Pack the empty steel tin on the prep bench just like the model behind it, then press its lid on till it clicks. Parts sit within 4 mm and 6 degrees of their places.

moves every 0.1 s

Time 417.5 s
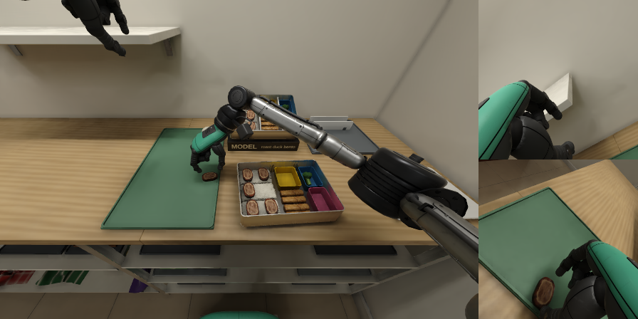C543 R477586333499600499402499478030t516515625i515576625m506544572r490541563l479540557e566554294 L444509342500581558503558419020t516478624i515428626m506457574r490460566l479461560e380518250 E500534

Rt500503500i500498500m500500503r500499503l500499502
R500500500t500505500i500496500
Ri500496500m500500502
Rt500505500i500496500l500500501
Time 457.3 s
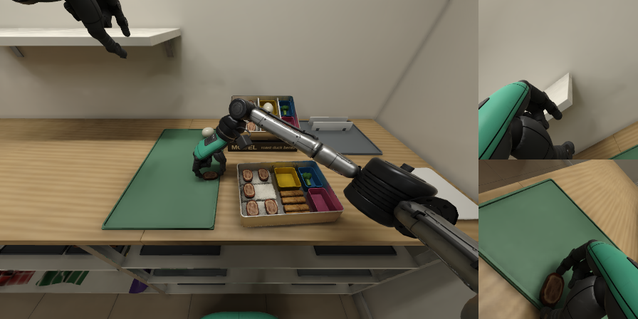C542 R477593334498600499402498479031t515515624i515578625m507544572r490541564l479540558e566559292 L444509342500582558503558419020t516478624i515428626m506457574r490460566l479461560e380518250 E500534

R500473500500500499500t500501500i500497500
R500476500t500501500
R500488499t500502500i500498500
Rt500503500i500498500m500500503r500500503l500499502
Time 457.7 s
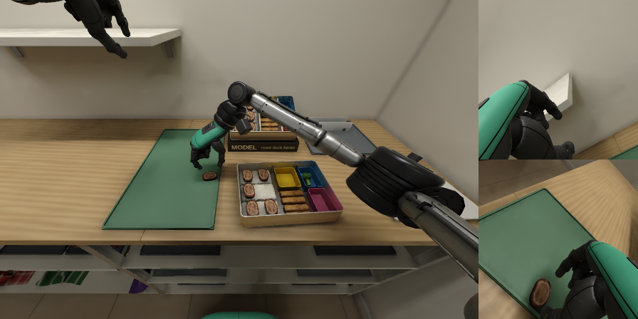C542 R477584334499600499402499479029t515516624i515575625m507544572r490541563l479540557e565554294 L444509342500582558503558419020t516478624i515428626m506457574r490460566l479461560e380518250 E500534

Rt500505500i500496500
R500500500t500505500
Rt500505500i500496500
Rt500504500i500496500
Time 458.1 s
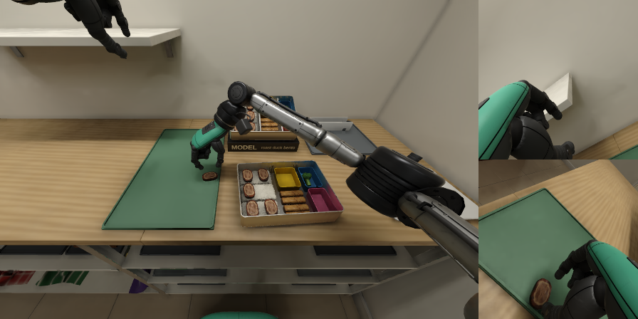C542 R477585334499600499402499479021t515521624i515571625m507544574r490541566l478539559e565554294 L444509342500582558503558419020t516478624i515428626m506457574r490460566l479461560e380518250 E500534

Rt500504500
Rt500504500i500496500
Rt500505500i500496500
R500498500t500505500
